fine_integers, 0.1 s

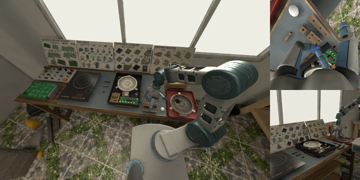R 378 65 119, -5 14 -99, 8 99 13, 8, tips 0 -13 156, 102 0 154, 0 14 156, -101 0 155. Base. Head 3 55. Camera 11 167 761, 57 3 -82, 5 -100 0
37815,6523,11867,-1155,-30752,-2082,767,0,-1274,15637,10195,0,15362,0,1393,15620,-10053,0,15498,0,0,0,540,9609

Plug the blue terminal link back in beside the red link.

39727,11040,12585,-1132,-30711,-2045,0,0,-250,15055,9821,0,15509,0,-183,14715,-9922,0,15526,-1,2,0,530,9591
